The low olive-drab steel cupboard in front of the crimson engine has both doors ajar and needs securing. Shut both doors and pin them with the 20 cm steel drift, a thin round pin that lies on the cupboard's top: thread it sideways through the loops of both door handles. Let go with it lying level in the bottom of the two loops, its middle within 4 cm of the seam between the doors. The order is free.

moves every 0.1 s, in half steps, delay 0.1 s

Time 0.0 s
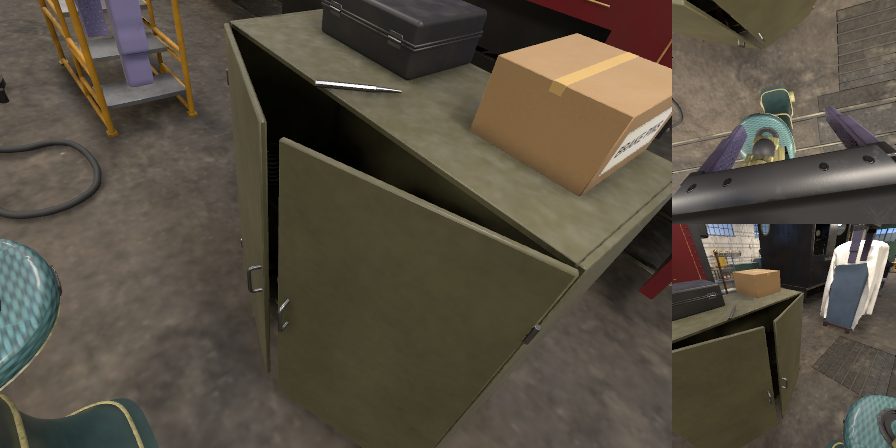C544 R452540346500600499562499422110e386522338

hold
R500510509502500496500
R504528523506500494500
R506546538508500491500
R509564552510500485500
R509574561513500483500
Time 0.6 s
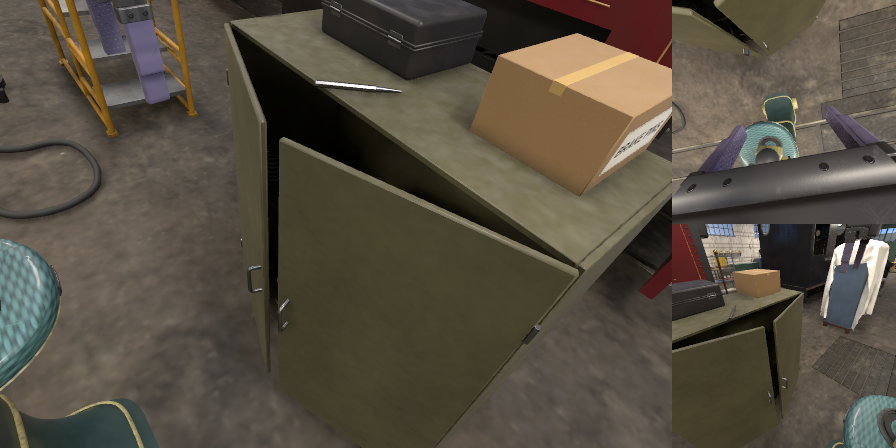C544 R454548352506600504562499422110e381521337

R510578566517500481500
R512580567516500479500
R511580568514500480500
R511580568515502482500
R511580565517500481500
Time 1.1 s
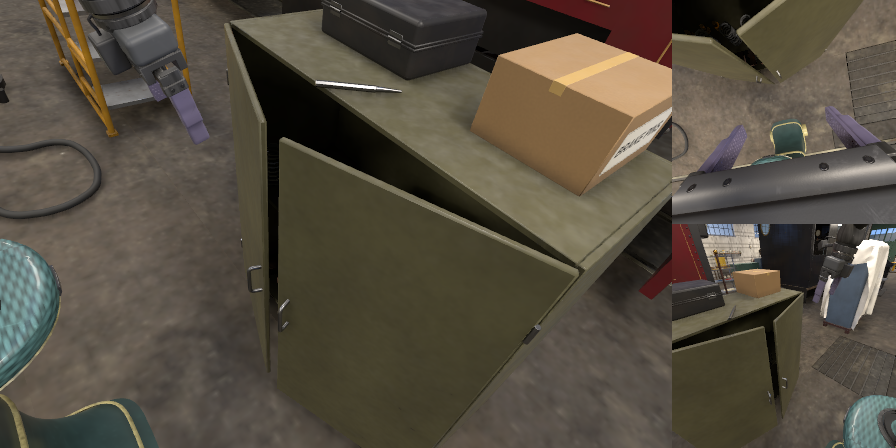C544 R457571371523596517562499422110e371520334

R513578564516500479500
R511578565514500480500
R511580568514500480500
R512580567516500479500
R511578565517500481500
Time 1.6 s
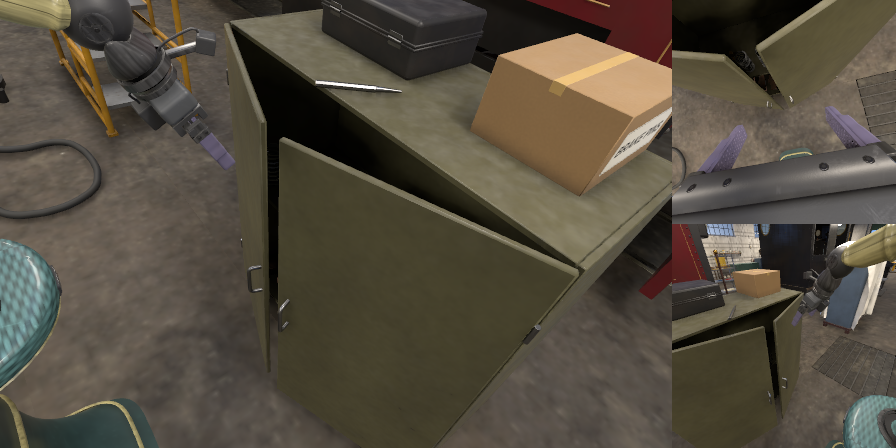C544 R460591387538588529562499422110e370520335

R513578564515500482500
R516576565514500480500
R520572567514500480500
R531558567512500484500
R546538566508500491500
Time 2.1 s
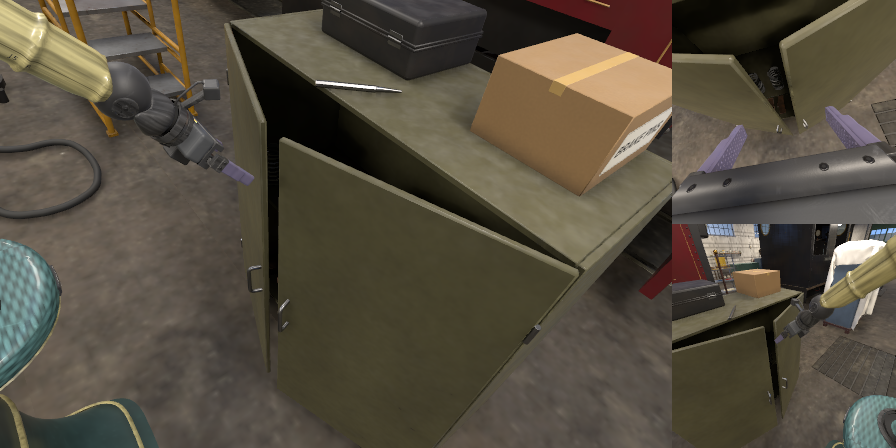C544 R464612406552575541562500422110e383522344

R558520561504500495500
R564506556
R562500552
R558500545
R555500545
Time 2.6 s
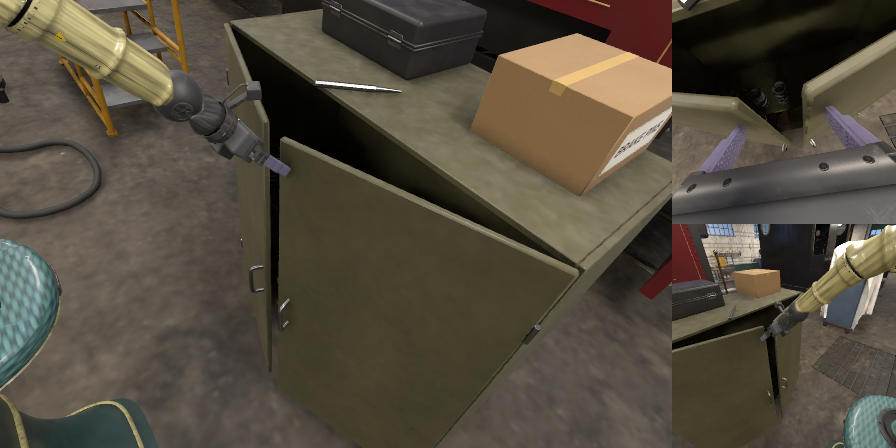C544 R480617423555571544562500422110e398529358

R554502543
R553502541
R550500540
R550498540
R550498540
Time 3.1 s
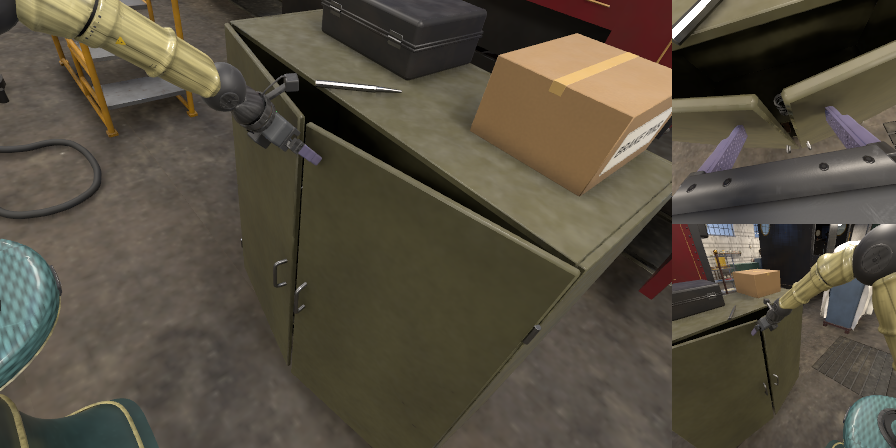C544 R495618435555571544562500422110e407536368

R551500542
R551500542
R546500536
R537500529
R523498517
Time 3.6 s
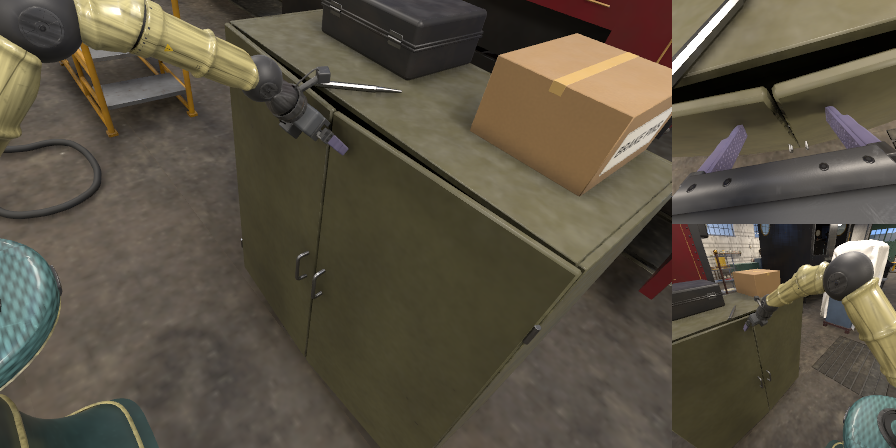C544 R507618445555571544562500422110e416546377

hold
R500498500
hold
hold
R501500502
R505498504
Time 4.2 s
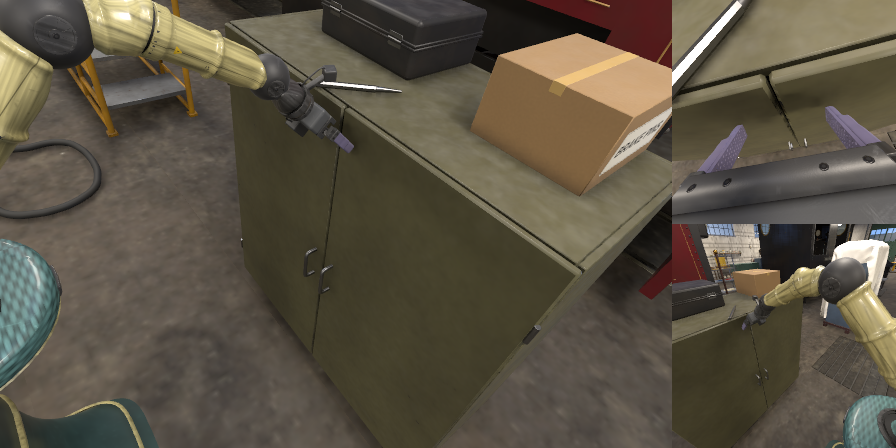C544 R511618447555571544562500422110e418548379

R508500507
R508500507
R507498505
R506498506
R508500507
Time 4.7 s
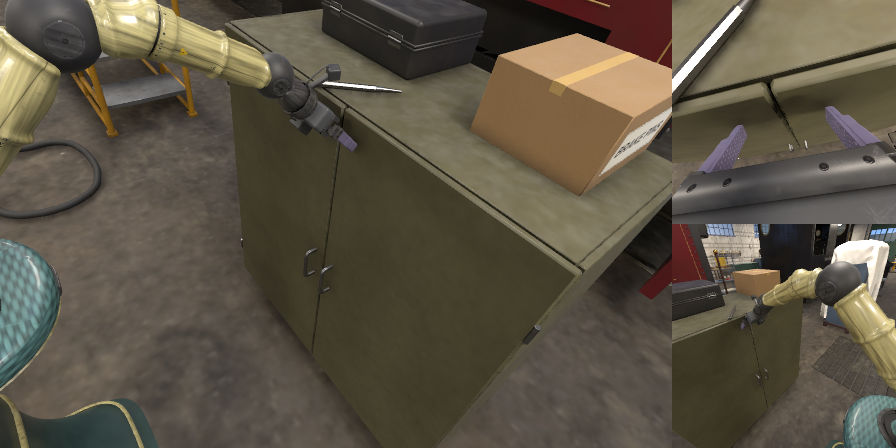C544 R513618449555571544562500422110e419550380

R508500507
R508500507499500498500
R512500509501500497500
R501500502500500500500
hold
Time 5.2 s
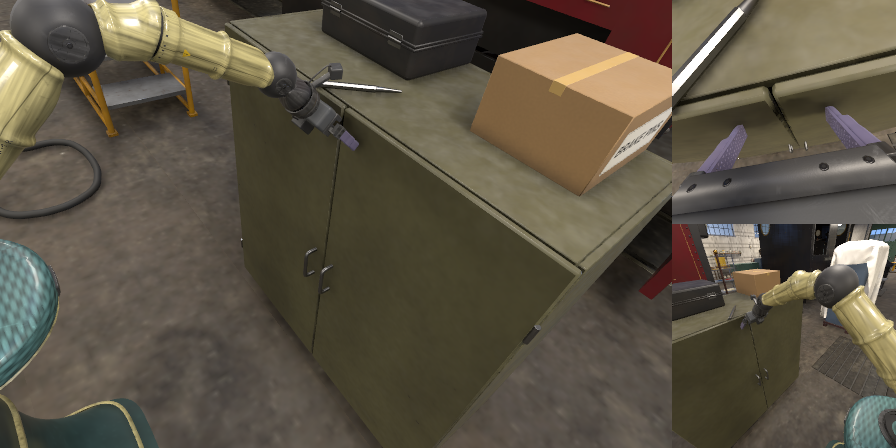C544 R513618449555571544563500422110e421552381

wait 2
R503500501
hold
R499494498502502499460
R490480494500502500460
R477462497498502501460
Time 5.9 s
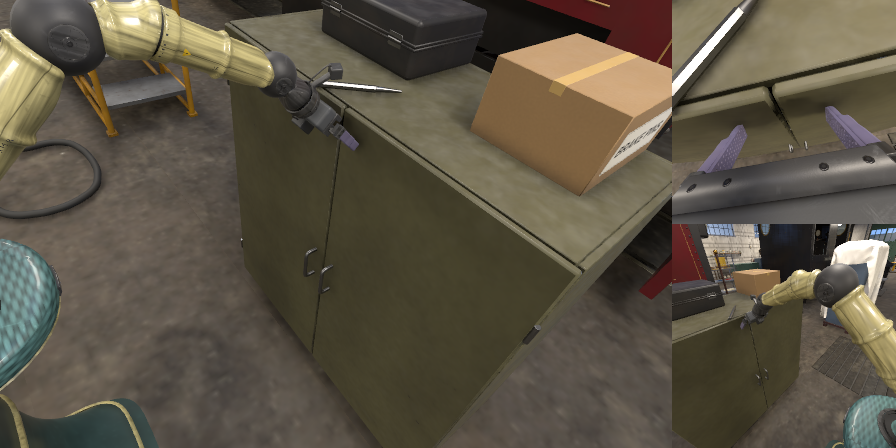C544 R513617449555571544562500422110e420551381

R468442504499502503500
R466430517500504504460
R468428532498506505473
R471432551499506503500
R481444568499506503500
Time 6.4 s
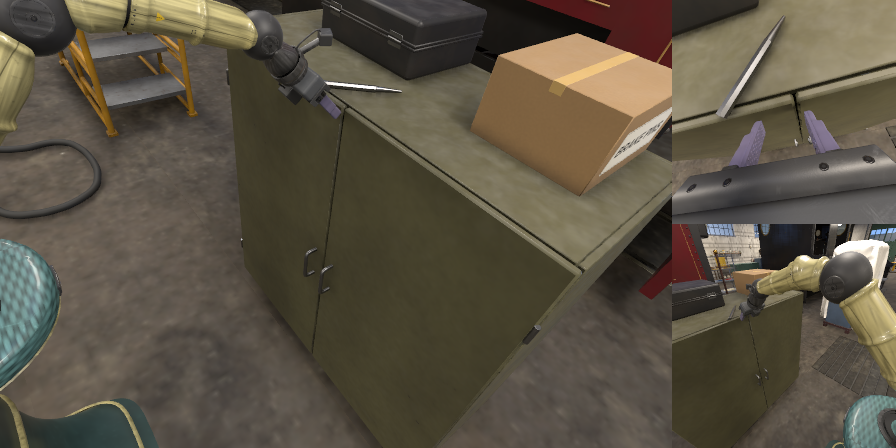C544 R506604451554573542560501420056e411546382

R495458572501508502500
R512478569500508500500
R520494560499506498500
R524506542498506497500
R521510525
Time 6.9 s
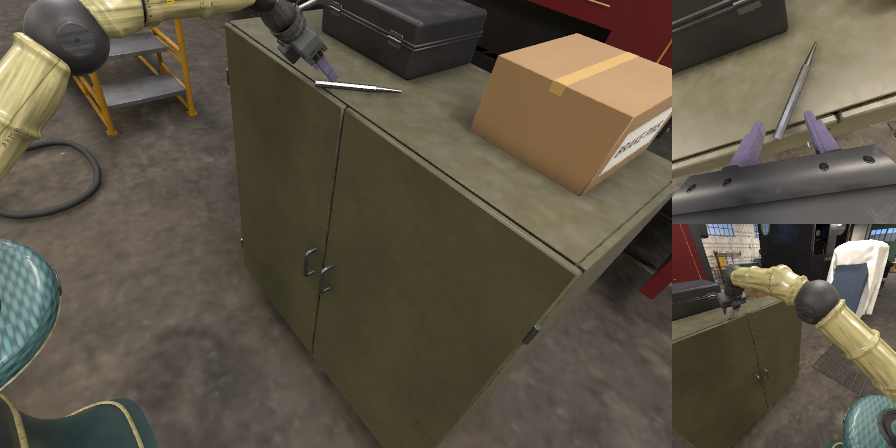C544 R505592470556574537554501416056e415560396

R511504512499502498500
hold
hold
hold
R500500500
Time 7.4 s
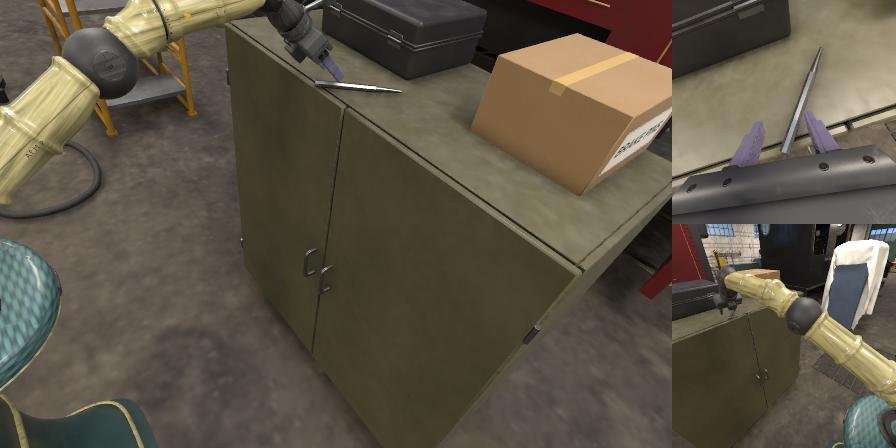C544 R508593474558574535552500414056e419569399

R503504498
R505506497
R507506496501500502500
R507506496
R509506495
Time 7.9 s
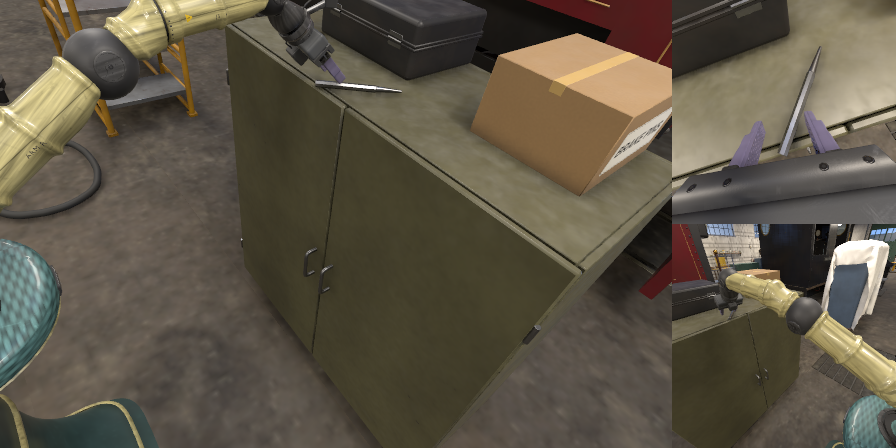C544 R509595473558574535552500414056e420569399

R506508494
R506508494
R505506497500498500500
R505508497
R503510498
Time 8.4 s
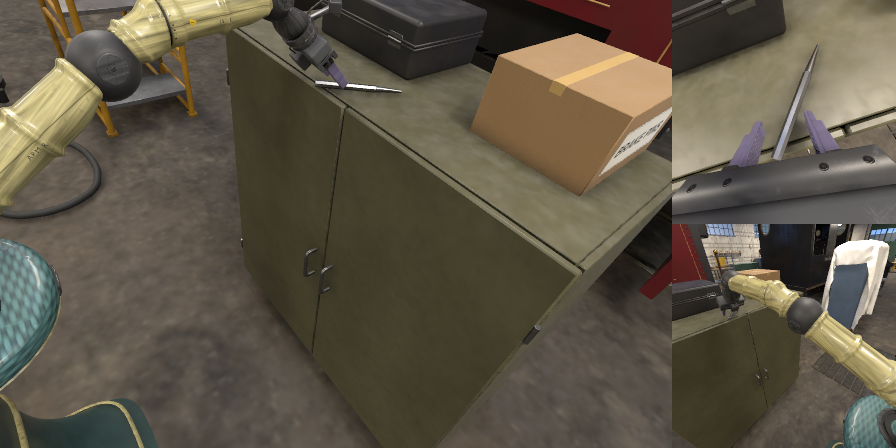C544 R510597472557574535552500415056e421569398

R500510500
R498510501
R499510498
R501510497
R500508500
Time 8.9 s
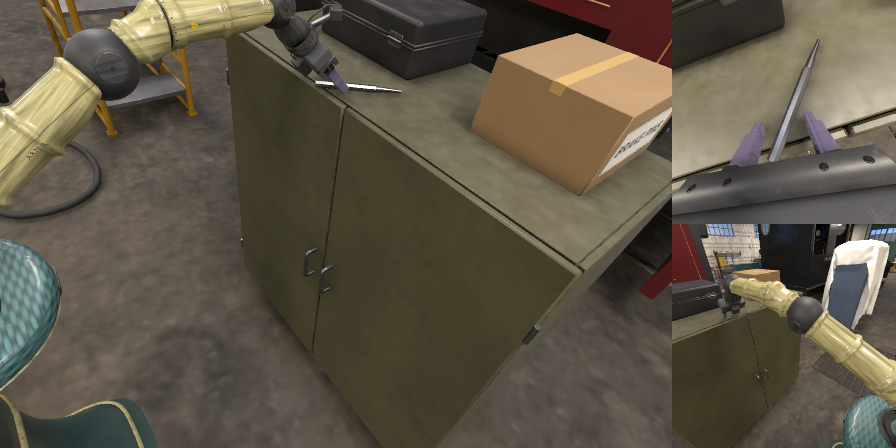C544 R511600472557574536553500415056e420568398

R500500500500500500500
hold
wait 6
R500502500
hold
hold
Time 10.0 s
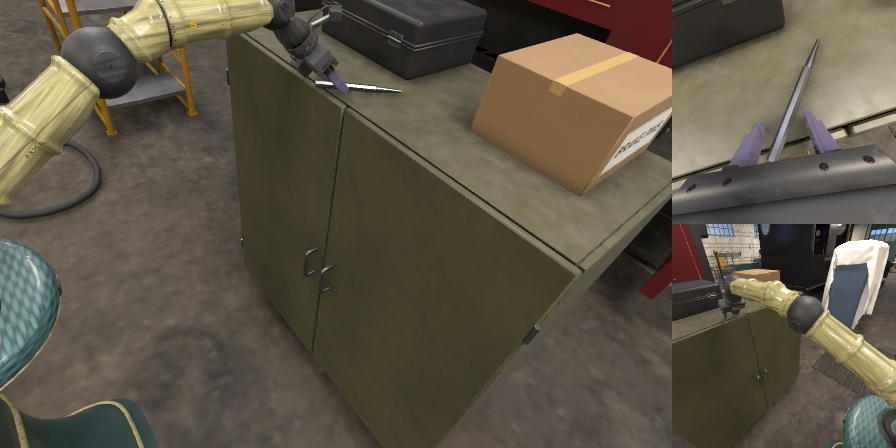C544 R511600472558573536553500415056e420568398

R500502500499500503460
R500502500499500503460
R500502500500500500460
R498502504500500500467
hold
hold
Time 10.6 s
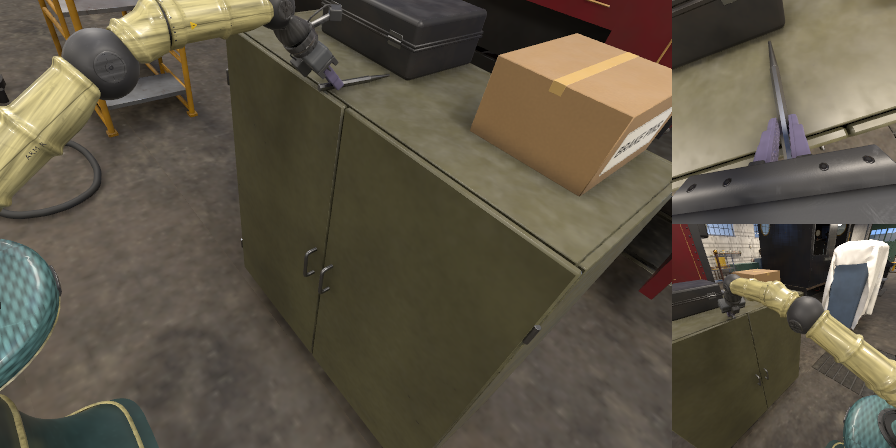C544 R511600472557574536553500415015e420568398

R498498497
R491486492
R484474488
R480462486
R481464488
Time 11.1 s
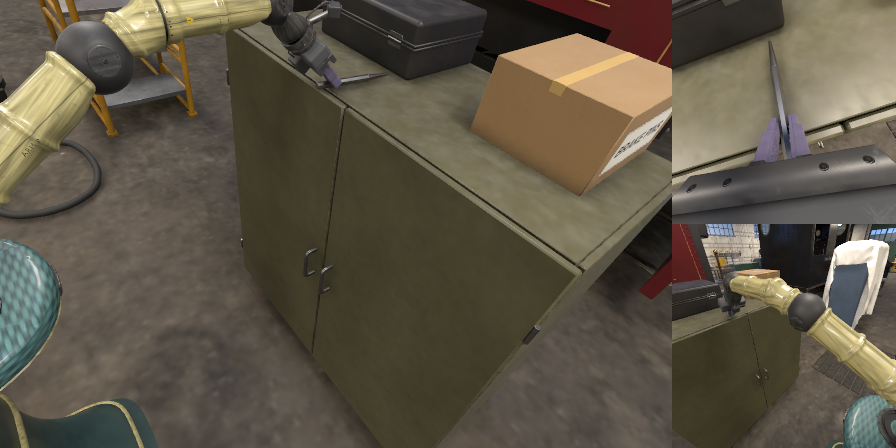C544 R510598471557574535553500415014e419565397

R483472491
R491482496
R496490498
hold
hold
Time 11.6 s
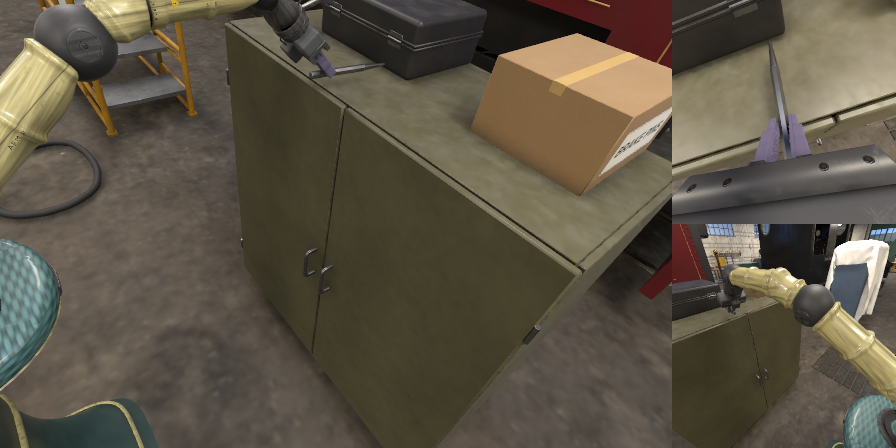C544 R506592469557574535553500415014e415560396

hold
hold
R505498488502496492500
R509498474502490483500
R512496461500484475500
R515498453499482470500
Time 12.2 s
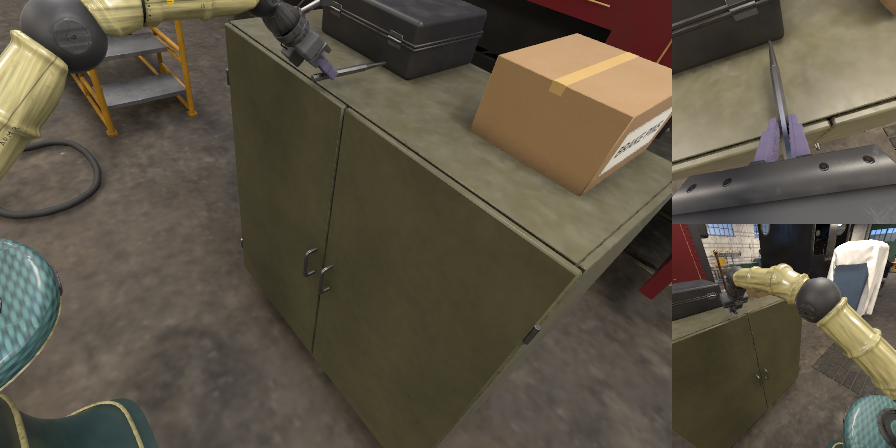C544 R507592467559572537555499416014e412555393

R519500444499478466500
R517502437500474463500
R514502439501476465500
R513504446500478468500
R512506452501478469500
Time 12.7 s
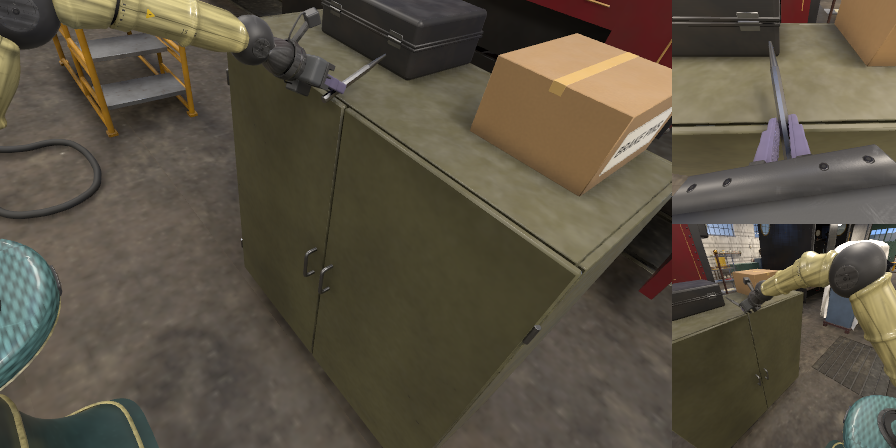C544 R512593451569550552569477431014e411541375

R511506450503476469500e548494411
R510506448505474468500e546502419
R507512448504472466500e549510424
R509520442503472464500e553520427
R513526438504470463500e556532432
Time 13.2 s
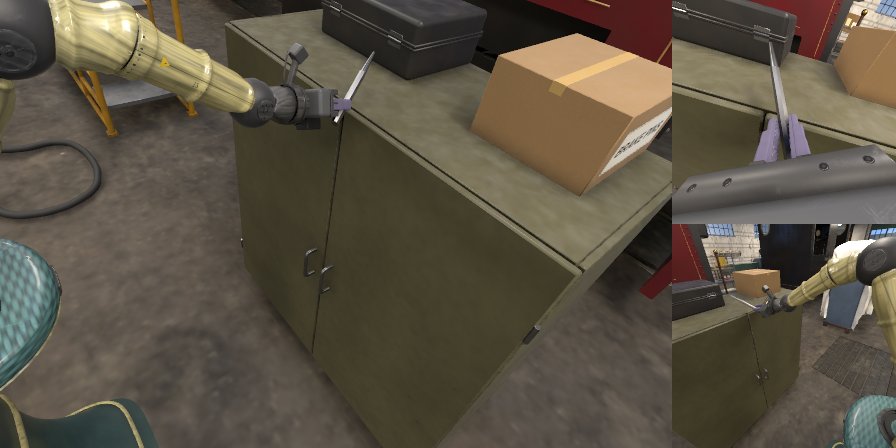C544 R514595439568529568573458446014e424540352

R516530438503470461500
R519538441501470461500
R522544442499470462500
R527550443498472460500
R531556446497474458500
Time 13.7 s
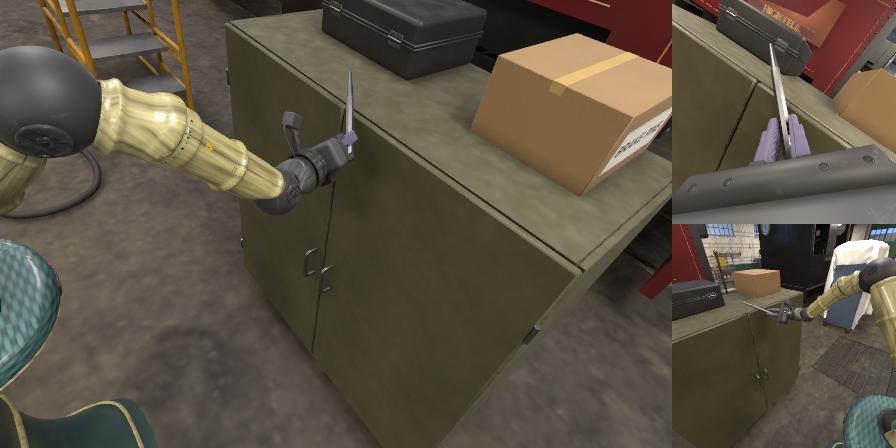C544 R518603423552506585565432466014e439552336

R536564450495476459500
R540568452492478458500
R546572456490482458500
R548576459490484458500
R549578465491486459500
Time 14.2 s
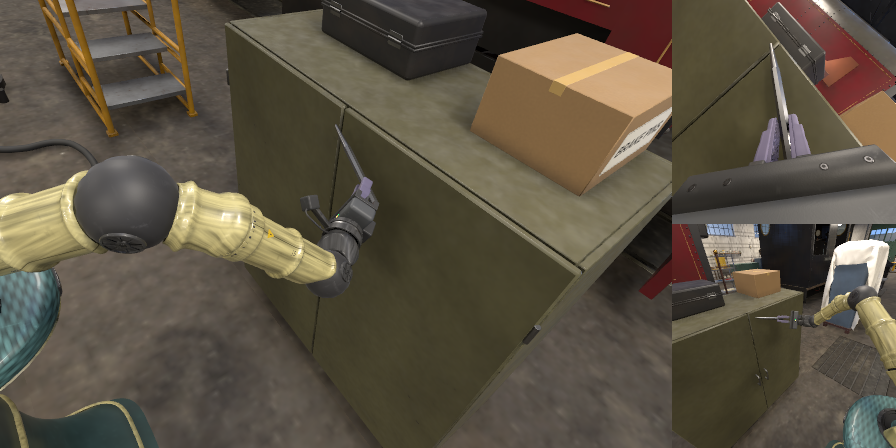C544 R529622407528496596535407486014e455576330

R550576471490488462500
R544568480491492468500
R534558487493494476500
R523544492496498484500
R513532495498500492500
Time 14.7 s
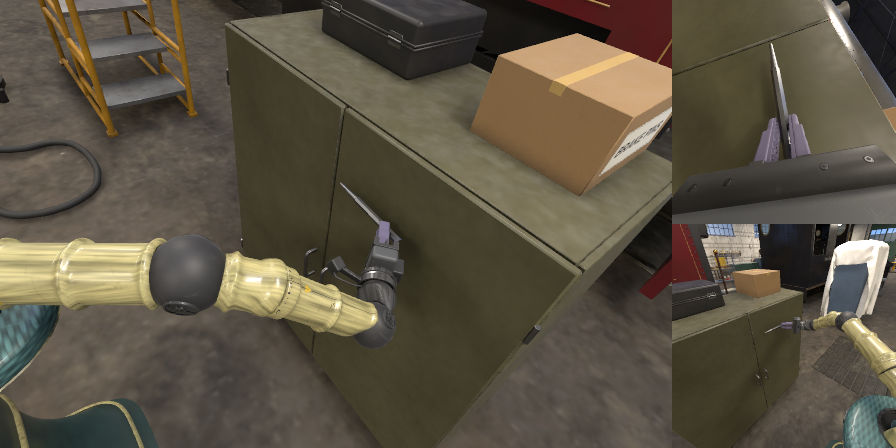C544 R541643400515499599503400498014e464605332

R506516499
hold
hold
hold
hold
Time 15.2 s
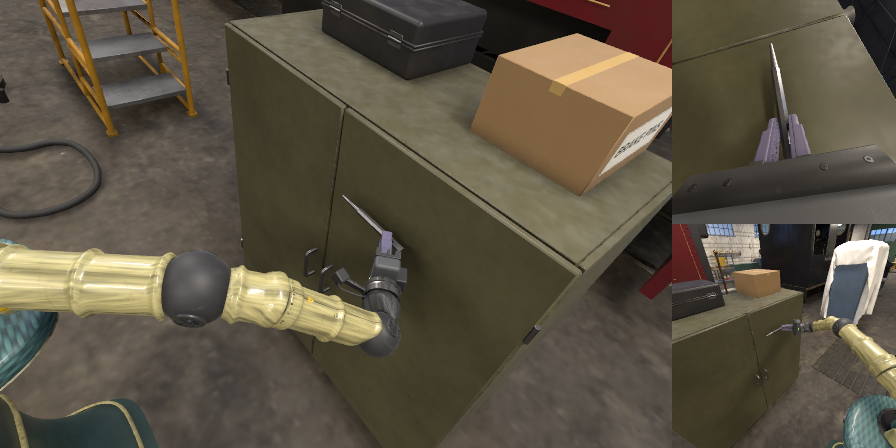C544 R543647399515500599500400500014e465612333

hold
R499496498
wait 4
R498502501
R498510501e502516496
R500518500e500524496
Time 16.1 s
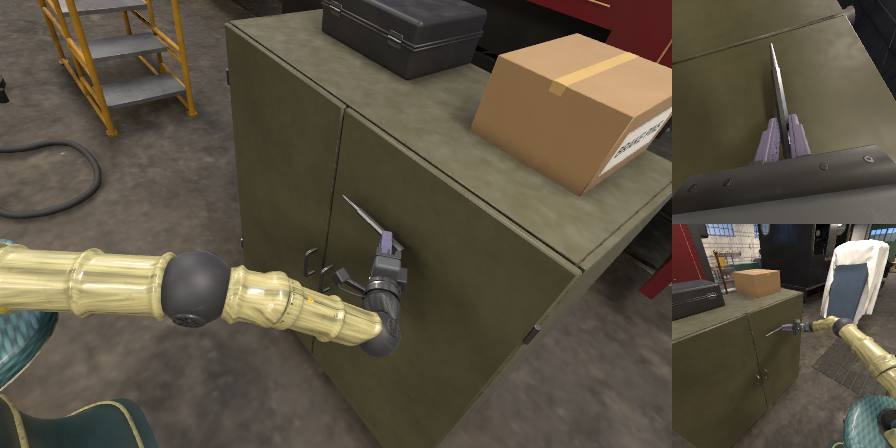C544 R543647399515500599500400500014e465612333

R501522497e501528497
R500526500e502532499
R500536500e500540500
R499542498e500544500
R497548499e500550500
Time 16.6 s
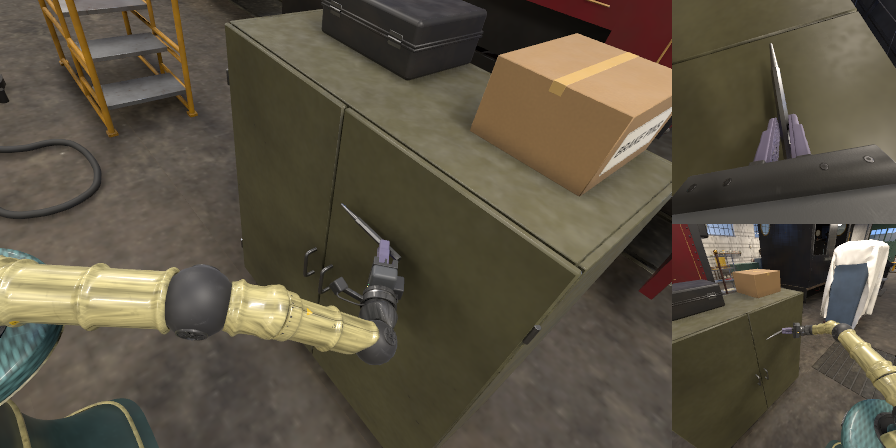C544 R543655399515500599500400500014e465620332

R500550500e500554500
R500548500e500552500
R500542500e500546500
R498542501e500546500
R500544500e500548500
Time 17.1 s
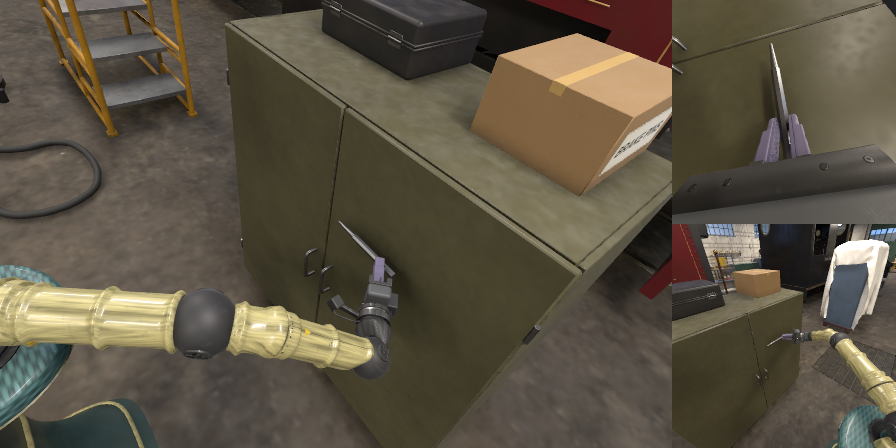C544 R543669399515500599500400500014e465634332

R499544498e500546500
R499542498e500544500
R498540501e500544500
R498542501e500546500
R500542500e500546500
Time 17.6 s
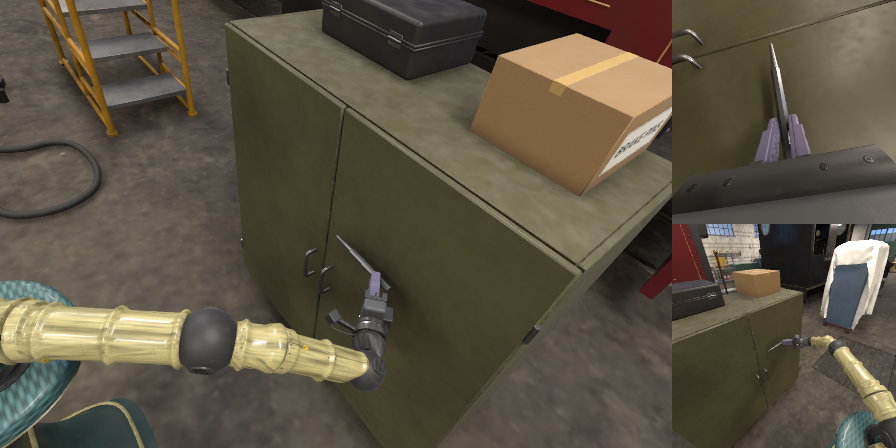C544 R543682399515500599500400500014e465646332

R499542498e500546500
R500544500e500548500
R500544500e500548500
R500540500e500544500
R497540499e500542500
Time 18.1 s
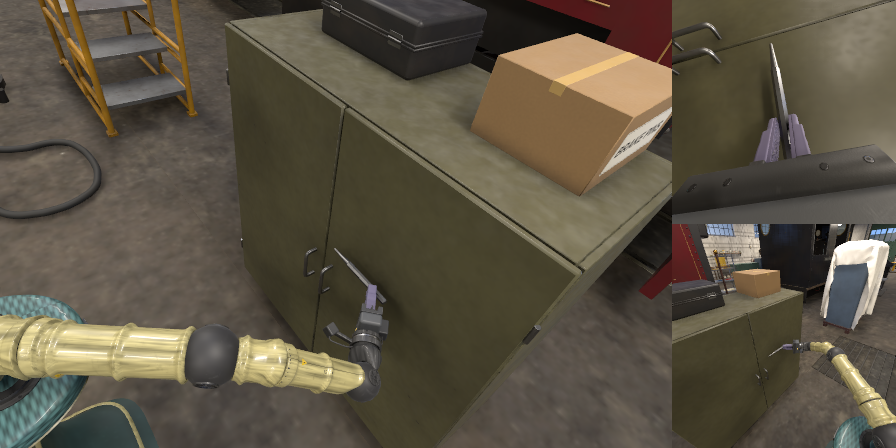C544 R543693399515500599500400500014e465659332

R497542499e500544500
R500542500e500548500
R500542500e500548500
R500542500e500546500
R500542500e500546500
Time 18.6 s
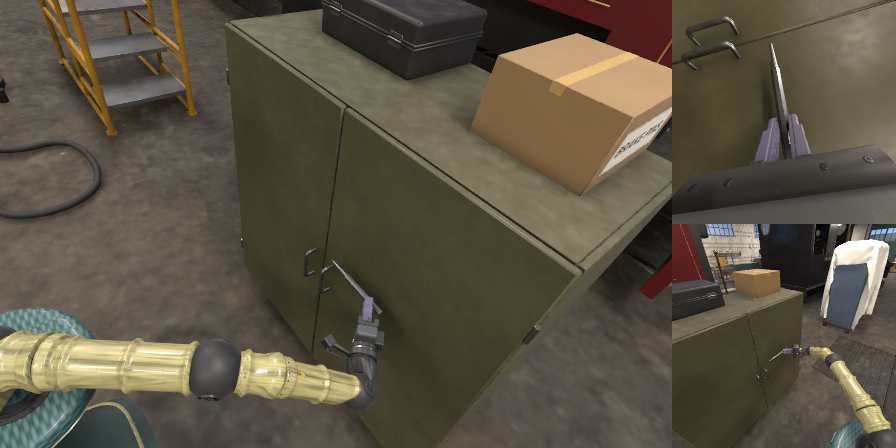C544 R543707399515500599500400500014e465671333

R500542500e500546500
R500542500e500546500
R499542498e500546500
R497542499e500546500
R498542501e500544500
